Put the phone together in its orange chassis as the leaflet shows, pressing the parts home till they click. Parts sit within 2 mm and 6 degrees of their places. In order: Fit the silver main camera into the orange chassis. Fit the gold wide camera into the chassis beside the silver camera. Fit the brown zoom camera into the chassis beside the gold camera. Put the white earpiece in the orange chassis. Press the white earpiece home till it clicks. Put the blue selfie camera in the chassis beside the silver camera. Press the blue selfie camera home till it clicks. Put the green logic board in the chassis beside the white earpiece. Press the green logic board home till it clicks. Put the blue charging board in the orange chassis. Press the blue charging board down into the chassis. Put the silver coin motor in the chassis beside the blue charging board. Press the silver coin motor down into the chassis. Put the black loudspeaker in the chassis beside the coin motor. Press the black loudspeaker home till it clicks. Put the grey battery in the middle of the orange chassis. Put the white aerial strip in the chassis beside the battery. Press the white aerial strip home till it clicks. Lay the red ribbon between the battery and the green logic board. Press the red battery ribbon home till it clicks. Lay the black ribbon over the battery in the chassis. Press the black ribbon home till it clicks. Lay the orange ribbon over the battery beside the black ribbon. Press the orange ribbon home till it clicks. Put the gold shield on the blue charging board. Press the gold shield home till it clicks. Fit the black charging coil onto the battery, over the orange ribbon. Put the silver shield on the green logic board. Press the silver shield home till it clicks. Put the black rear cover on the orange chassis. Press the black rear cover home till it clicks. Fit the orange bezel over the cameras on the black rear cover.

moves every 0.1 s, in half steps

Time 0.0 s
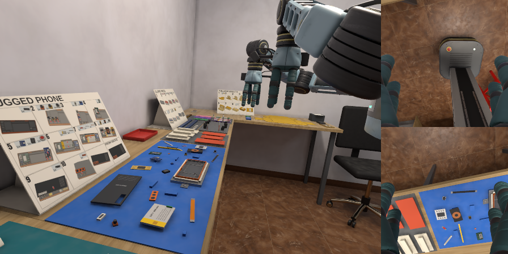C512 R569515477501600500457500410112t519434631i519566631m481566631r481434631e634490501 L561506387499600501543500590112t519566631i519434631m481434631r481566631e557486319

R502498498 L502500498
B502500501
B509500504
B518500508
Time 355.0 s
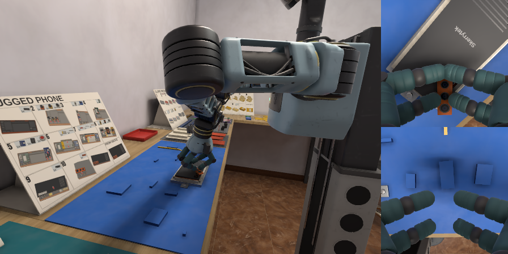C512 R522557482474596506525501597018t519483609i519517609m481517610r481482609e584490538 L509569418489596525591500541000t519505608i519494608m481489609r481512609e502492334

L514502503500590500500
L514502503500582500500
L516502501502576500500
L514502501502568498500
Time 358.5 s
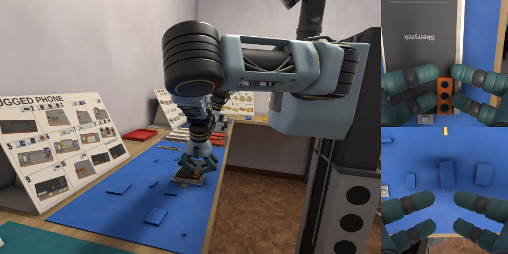C512 R522557482474596506525501597018t519483609i519517609m481517610r481482609e584490538 L513573418507596526597500476011t519514608i519487608m481485608r481515608e502490335

hold
Lm500499500
hold
L500498498
L500494498
L502488498
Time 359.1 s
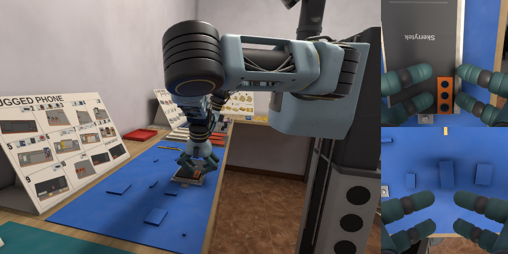C512 R522557482474596506525501597018t519483609i519517609m481517610r481482609e584490538 L513572418507596526597500476023t519520609i519480609m481480609r481520609e502490334

L502480498t500505500i500495500m500495500r500505500
L503464494
L502444488i500495500
L503418476t500513509i500485510m500485510r500514510e515454464
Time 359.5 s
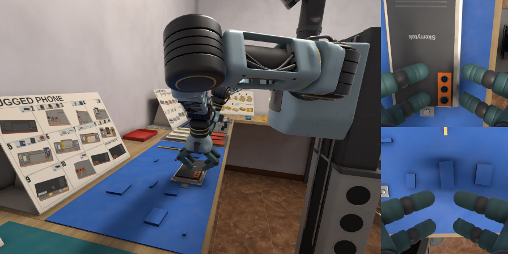C512 R522557482474596506525501597018t519483609i519517609m481517610r481482609e584490538 L513568418507596526597500476032t519524610i519476609m481476609r481524609e502488333

L506398460t500518520i500482520m500482520r500518520
L509392434
L511398410t500508510i500490511m500490511r500510511
L513420392t500503503i500496504m500496504r500504504
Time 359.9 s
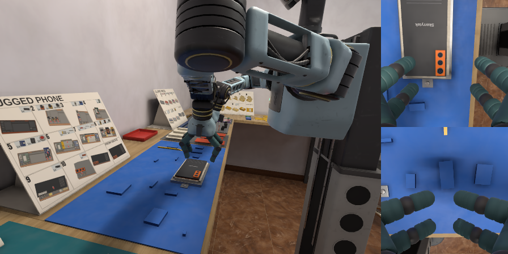C512 R522557483474596506525501597018t519483609i519517609m481517610r481482609e584490538 L513552409506596527597500477067t519542629i519459628m481458628r481542628e508480321

L514444387
L512466396
L509480412
L505490442
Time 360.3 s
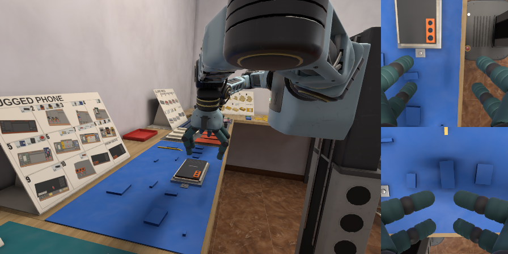C512 R522557482474596506525501597018t519483609i519517609m481517610r481482609e584490538 L515544393506596527597500477071t519543629i519457629m481457629r481543629e522482304

hold
L503498486
hold
hold
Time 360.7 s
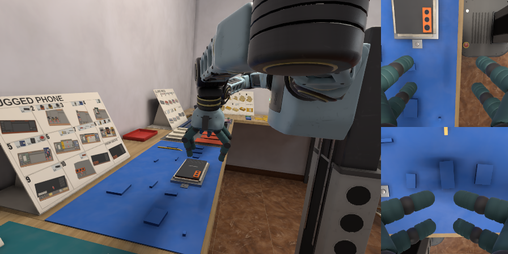C512 R521557482474596506525501597018t519483609i519517609m481517610r481482609e584490538 L515544389507596527597500476071t519544629i519457629m481457629r481543629e526483301

hold
hold
hold
hold
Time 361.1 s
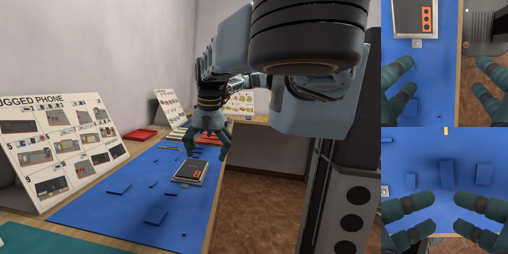C512 R522557482474596506525501597018t519483609i519517609m481517610r481482609e584490538 L516544389507596526597500476071t519544629i519457629m481457629r481543629e526483301

hold
hold
hold
hold
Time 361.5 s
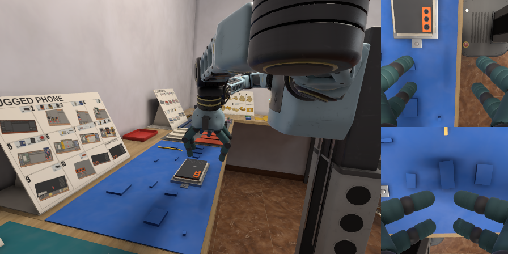C512 R522557482474596506525501597018t519483609i519517609m481517610r481482609e584490538 L516544389507596526597500476071t519544629i519457629m481457629r481543629e526483301

done
